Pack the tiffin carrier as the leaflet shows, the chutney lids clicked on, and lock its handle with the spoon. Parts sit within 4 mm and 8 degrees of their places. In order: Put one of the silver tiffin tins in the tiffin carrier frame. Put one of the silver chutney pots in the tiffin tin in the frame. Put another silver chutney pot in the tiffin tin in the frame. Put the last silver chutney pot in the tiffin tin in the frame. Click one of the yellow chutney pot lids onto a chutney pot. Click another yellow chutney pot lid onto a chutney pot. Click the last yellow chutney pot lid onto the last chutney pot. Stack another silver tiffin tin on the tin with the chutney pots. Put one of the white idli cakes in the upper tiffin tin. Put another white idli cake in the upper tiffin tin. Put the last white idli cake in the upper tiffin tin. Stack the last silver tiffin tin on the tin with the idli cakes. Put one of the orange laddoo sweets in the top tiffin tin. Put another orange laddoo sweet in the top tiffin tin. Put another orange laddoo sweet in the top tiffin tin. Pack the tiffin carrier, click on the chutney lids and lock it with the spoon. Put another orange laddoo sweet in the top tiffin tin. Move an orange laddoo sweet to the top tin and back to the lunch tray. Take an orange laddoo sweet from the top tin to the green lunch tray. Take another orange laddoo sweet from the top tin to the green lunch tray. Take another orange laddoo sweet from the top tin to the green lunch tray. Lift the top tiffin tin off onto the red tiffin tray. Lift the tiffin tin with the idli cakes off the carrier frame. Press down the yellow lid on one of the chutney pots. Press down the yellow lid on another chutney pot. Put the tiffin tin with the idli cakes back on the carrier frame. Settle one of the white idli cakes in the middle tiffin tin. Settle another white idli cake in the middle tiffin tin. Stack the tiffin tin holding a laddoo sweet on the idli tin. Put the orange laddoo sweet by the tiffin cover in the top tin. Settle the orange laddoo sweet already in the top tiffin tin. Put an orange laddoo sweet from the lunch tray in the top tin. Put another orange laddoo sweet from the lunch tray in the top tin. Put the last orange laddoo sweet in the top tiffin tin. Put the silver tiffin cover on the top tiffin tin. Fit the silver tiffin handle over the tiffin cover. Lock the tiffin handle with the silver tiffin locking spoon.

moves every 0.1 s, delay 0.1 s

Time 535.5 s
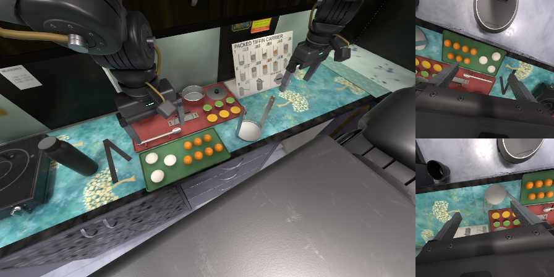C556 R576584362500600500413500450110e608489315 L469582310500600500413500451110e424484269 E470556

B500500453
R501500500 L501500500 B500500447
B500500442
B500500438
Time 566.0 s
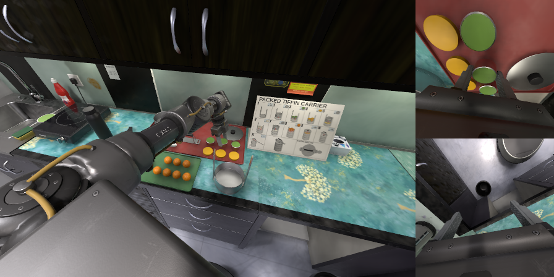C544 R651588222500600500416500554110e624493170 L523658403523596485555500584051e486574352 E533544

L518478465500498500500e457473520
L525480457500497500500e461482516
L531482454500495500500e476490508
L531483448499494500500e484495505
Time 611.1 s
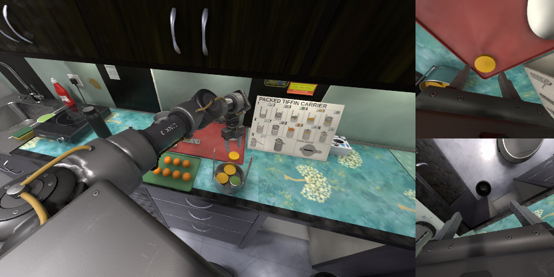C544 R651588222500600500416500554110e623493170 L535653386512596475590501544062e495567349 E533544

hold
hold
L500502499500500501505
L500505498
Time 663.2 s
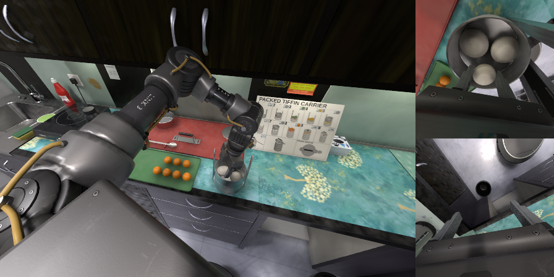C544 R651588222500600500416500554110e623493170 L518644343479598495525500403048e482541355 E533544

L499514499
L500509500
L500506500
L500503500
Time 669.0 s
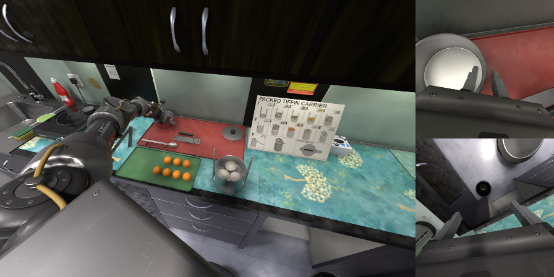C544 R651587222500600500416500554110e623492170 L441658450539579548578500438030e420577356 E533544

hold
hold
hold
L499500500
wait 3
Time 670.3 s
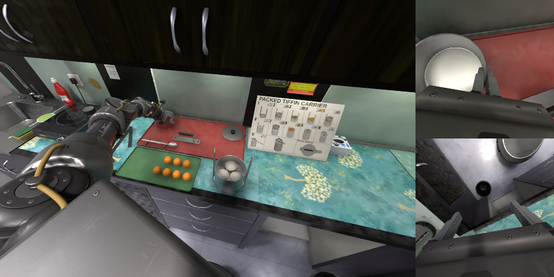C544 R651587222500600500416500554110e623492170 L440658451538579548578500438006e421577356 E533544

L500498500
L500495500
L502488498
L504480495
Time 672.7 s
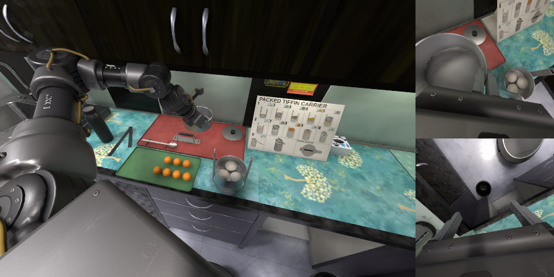C544 R651588222500600500416500554110e624493170 L502606378551579535556500417005e404539351 E533544

L521484475500503500500
L513490484
L506494493500501500500
hold
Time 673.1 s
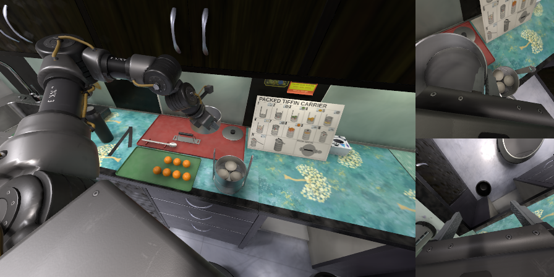C544 R651588222500600500416500554110e623493171 L509600369552579533553500415005e412533354 E533544

hold
L500500500
hold
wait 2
L502499497
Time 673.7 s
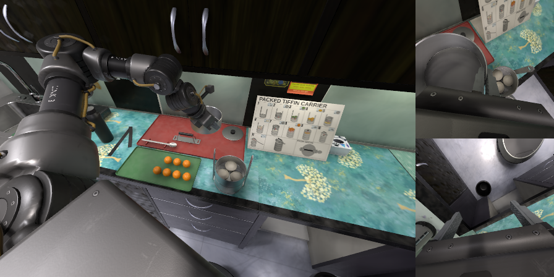C544 R651588222500600500416500554110e623493170 L509600369552579533553500415005e413532354 E533544

L505499492
L513499482
L520500473
L526500466
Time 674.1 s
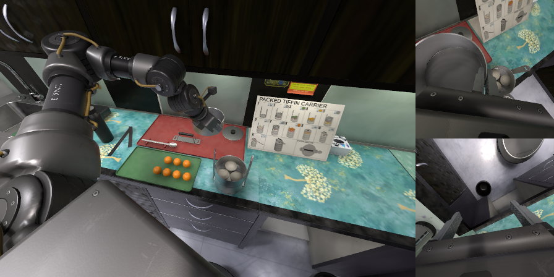C544 R651587222500600500416500554110e624493170 L513600365553579533553500415005e416531354 E533544

L529499463e551478506
L529499461e557475503
L529500460e562475499
L528502461e564478495
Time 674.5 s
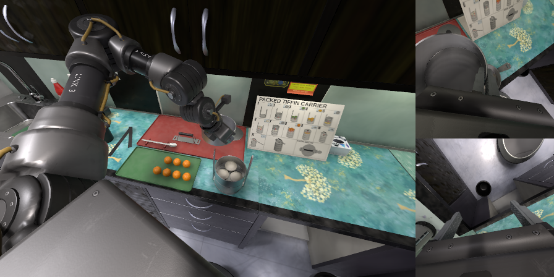C544 R651588222500600500416500554110e623493170 L523600350552579533553500415005e434524357 E533544

L528502462
L526505466
L522508470
L514515481
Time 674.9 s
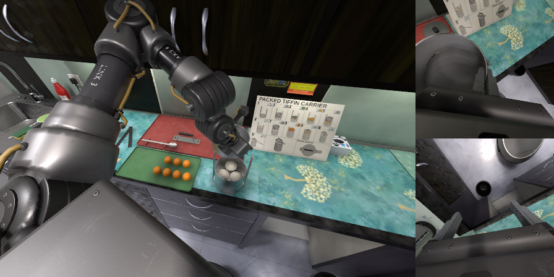C544 R651588222500600500416500554110e623492171 L534602337552579533553500415005e459516354 E533544

L506521491
L500529499
L498534501
L499539501e512536509
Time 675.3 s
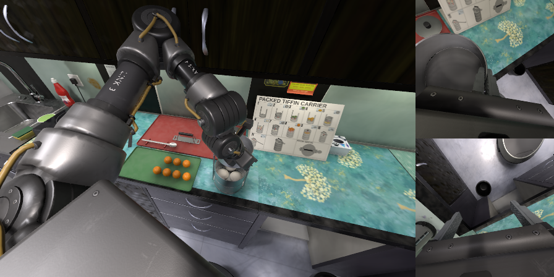C544 R651588222500600500416500554110e623493171 L536611333552579533553500415005e471521354 E533544

L500540499e511538508
L500538499e507536507
L499532499e503534506
L499523500e499527505
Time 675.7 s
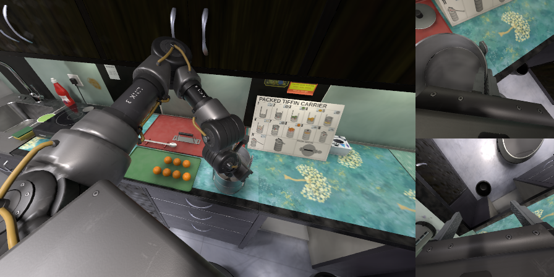C544 R651588222500600500416500554110e623493171 L536626333552579533553500415005e474536357 E533544

L498516500e499518503
L499509500
L500506500
hold
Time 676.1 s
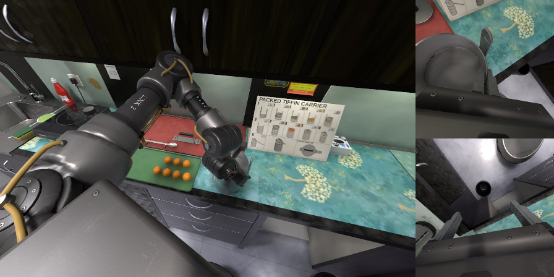C544 R651588222500600500416500554110e624493170 L536632333552579533553500415005e474544358 E533544

L500501500
hold
hold
L499501500500500501521
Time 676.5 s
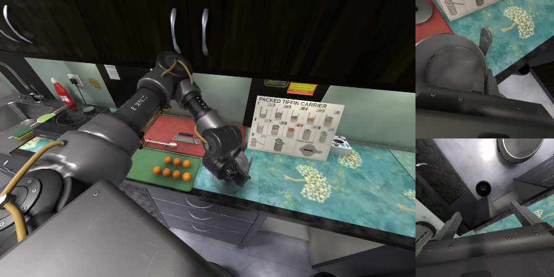C544 R651588222500600500416500554110e624493171 L536632333552579533553500415005e474544359 E533544

hold
hold
hold
L500500500
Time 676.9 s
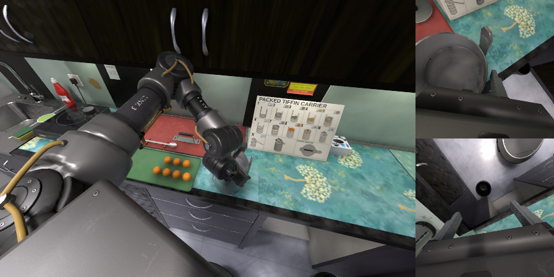C544 R651588222500600500416500554110e623493171 L536632333552579533553500415026e474544358 E533544

hold
L500498500
L500495500
L500486500
L500475500
L496467504499501502500
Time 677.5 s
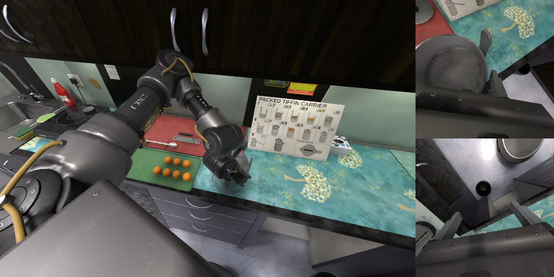C544 R651588222500600500416500554110e624493170 L536630333552579533553500415026e475542358 E533544

L489465511496504506500
L478466519494506511500
L466468524492508514500
L454474523492508514500e433476498
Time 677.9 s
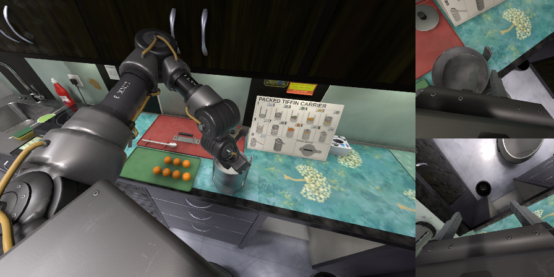C544 R651588222500600500416500554110e623493171 L532618337547584528550501413026e463530359 E533544

L445481518492507513500
L441492512494504512500
L439505510495501512500
L441519510495499512500
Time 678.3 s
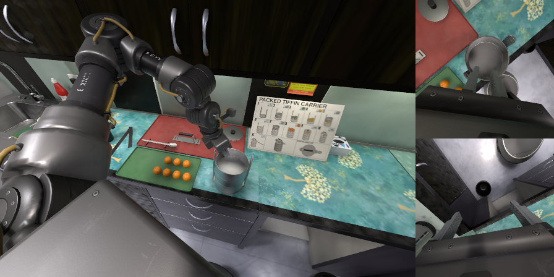C544 R651588222500600500416500554110e624493170 L513610344534593515541500409026e438524357 E533544

L445531510494499512500e466519499
L451541508494499512500e479522501
L457548506495498512500e488526504
L463551503495498511500e496529505
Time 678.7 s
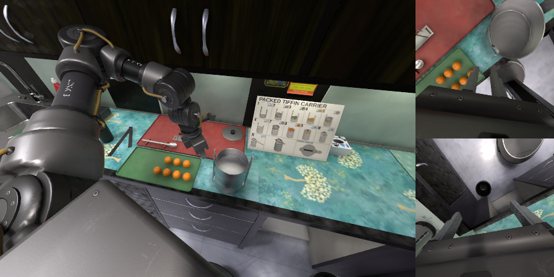C544 R651588222500600500416500554110e624493170 L492620347519598509542500409026e424530357 E533544

L467553501495499510500e498531506
L472549501496499509500e501533505
L476544501497499508500e499534505
L483532500498499506500e500527503
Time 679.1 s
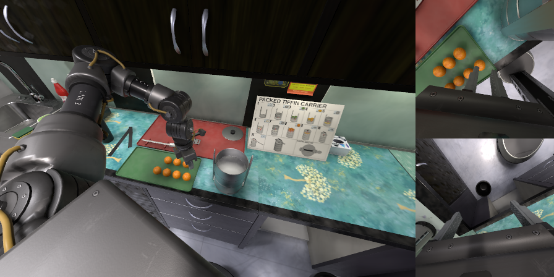C544 R651588222500600500416500554110e623493171 L479640348506600502544500410026e423542359 E533544

L490520500
L495510499
L499502500500500501500
L500500499
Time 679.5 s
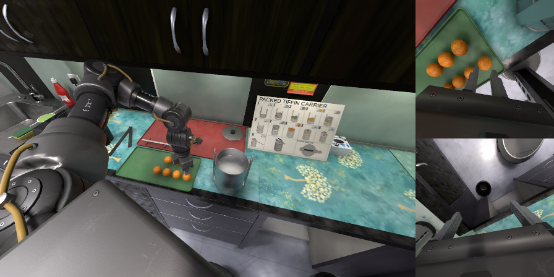C544 R651588222500600500416500554110e624493170 L474649348500600500545500411026e423549359 E533544

L500500500
hold
L500500500500500499522
hold
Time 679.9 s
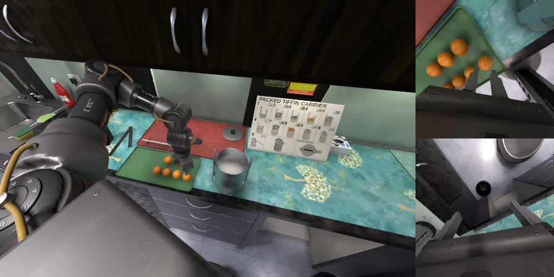C544 R651588222500600500416500554110e623493170 L474649348499600500545500410026e423549360 E533544

L500500500500500500500
hold
hold
hold
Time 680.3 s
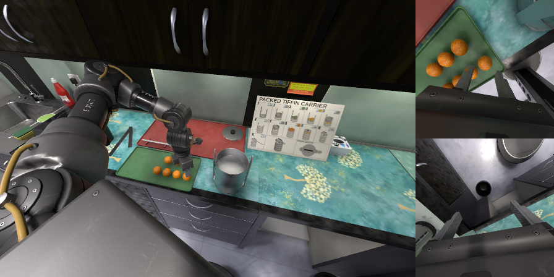C544 R651588222500600500416500554110e624493171 L474649348500600500545500410048e423549360 E533544

hold
L500502500
L500505500
L500512500
L500518500
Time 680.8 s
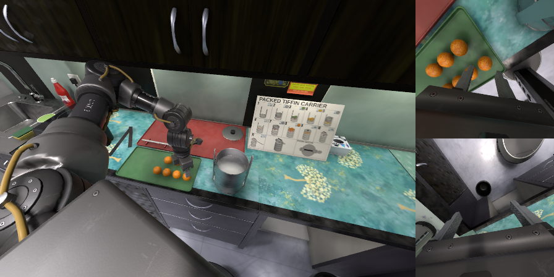C544 R651588222500600500416500554110e624493171 L474650349500600500545500410048e423550360 E533544

L500521500
L500520500
L500515499
L500509499
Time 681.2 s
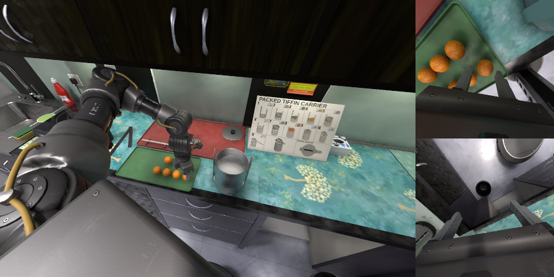C544 R651588222500600500416500554110e623493170 L474657348500600500545500410048e424555360 E533544

L500503500
hold
hold
L500500500500500500486
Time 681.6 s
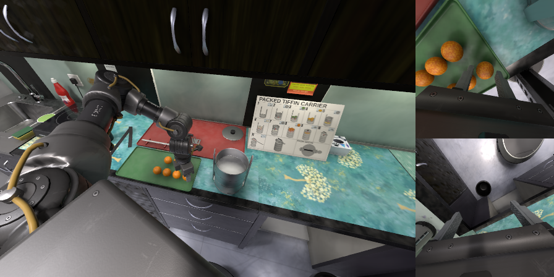C544 R651588222500600500416500554110e623493171 L474659348500600500545500410048e425556360 E533544

hold
hold
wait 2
L500497500500500500496
L500492500
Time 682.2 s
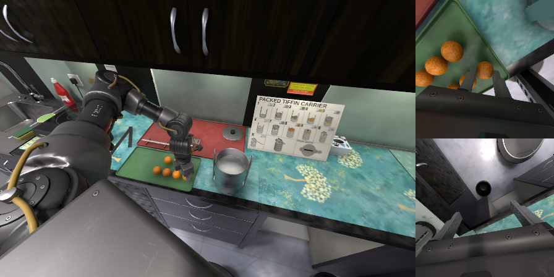C544 R651588222500600500416500554110e624493171 L474659348500600500545500410037e425556360 E533544

L502483499500498500500
L506473497500495500500
L514462495500489500500e511475501
L521455491500484500500e518468502
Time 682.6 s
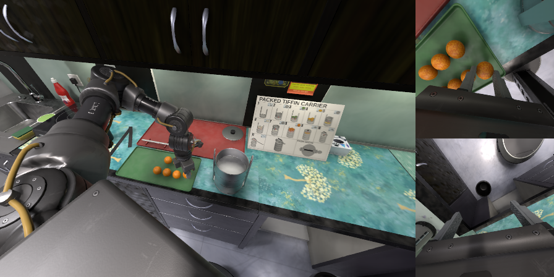C544 R651588222500600500416500554110e624493170 L476652348500600500548500412037e425553360 E533544

L527450489500479500500e523464502
L529449488500478500500e526463500
L530451487500477501500e529463499
L531451486500477501500e529463497
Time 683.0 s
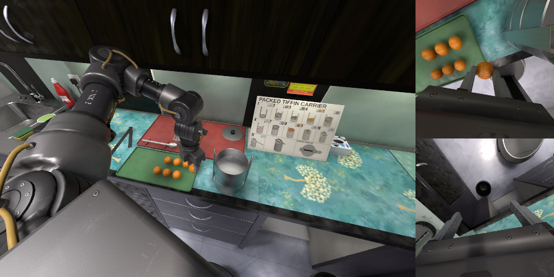C544 R651588222500600500416500554110e624493171 L486634344500600501570500428037e432540361 E533544

L533453485499477500500e531464494
L536459485499478500500e535467492
L542471487500479500500e541474493
L547484492500481500500e547477491
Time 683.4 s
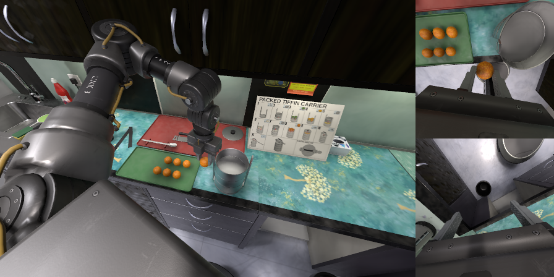C544 R651588222500600500416500554110e624493171 L499616338500600500588500452037e444526359 E533544

L550496503500481500500e547487492
L550504513500482500500e543497494
L542508520500484500500e534507497
L532508521500487499500e524508498
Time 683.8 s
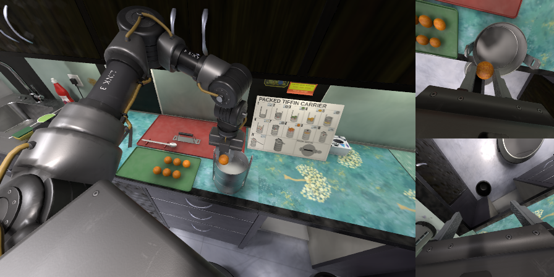C544 R651588222500600500416500554110e623493171 L517615340499600500597501475037e462521356 E533544

L519506517500491499500
L509503510
L503501504
L501500501501500500500
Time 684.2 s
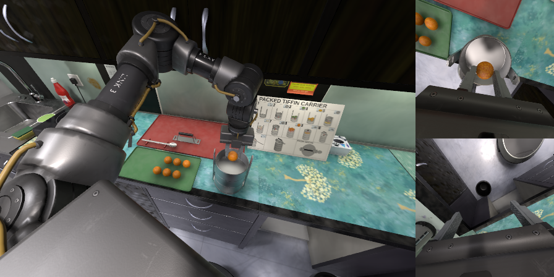C544 R651588222500600500416500554110e623493170 L525617345500600499599500486037e469523355 E533544

hold
hold
hold
L499503501
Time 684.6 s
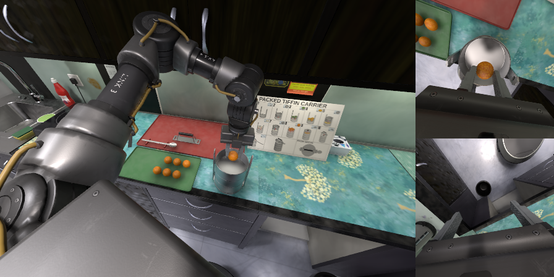C544 R651588222500600500416500554110e623493171 L525617345500600500599500486037e469523355 E533544

L499507501
L499514500
L500520500
L500524500
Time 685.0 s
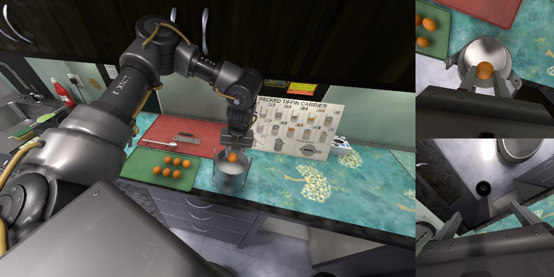C544 R651588222500600500416500554110e624493171 L525620346500600500599500486037e470525356 E533544

L500524500
L500520500
L499515500
L499510500
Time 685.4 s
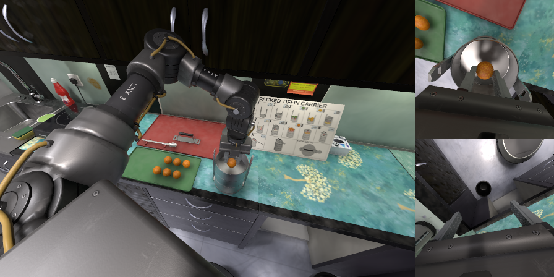C544 R651588222500600500416500554110e623493170 L525629345500600500599500486037e472532357 E533544

L499506500
L500503500
hold
hold
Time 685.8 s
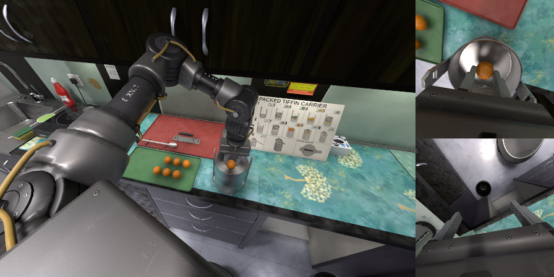C544 R651588222500600500416500554110e623493170 L525631346500600500599500486037e472534357 E533544

hold
L500499500500500500510
hold
L500498500
L500494500
L500485500
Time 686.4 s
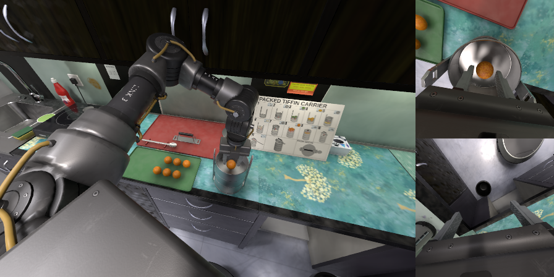C544 R651588222500600500416500554110e623493170 L525631345500600500599500486047e472534357 E533544

L499472501500499500492
L495462507499496500500
L489456516499490500500e478471496
L479462523499486500500e470475498
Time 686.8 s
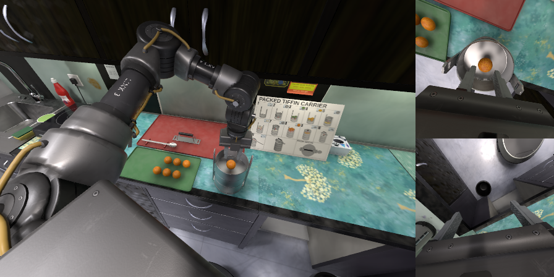C544 R651588222500600500416500554110e623493171 L524620347500600500599500489039e469528356 E533544

L470473527500483500500e464483500
L460491528501483500500
L454510525503484500500
L451526521503485501500
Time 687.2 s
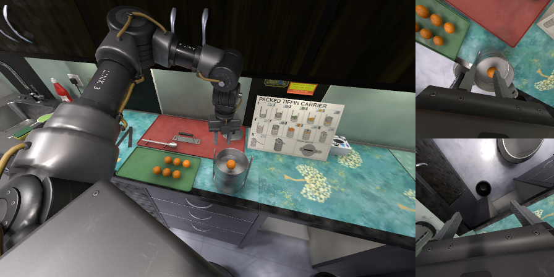C544 R651588222500600500416500554110e623493171 L512611357500600500599500510039e456521357 E533544

L452537516502485501500
L455543512500486500500
L456546509500487500500e464530505
L457547508499489500500e466530503
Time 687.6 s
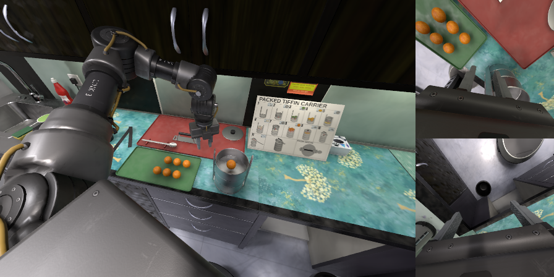C544 R651588222500600500416500554110e623493170 L494626363499600502596500530039e440530360 E533544

L457546507499491500500e467527500
L460543507499492499500e466532498
L466536505499493499500e468533496
L475526504500495500500
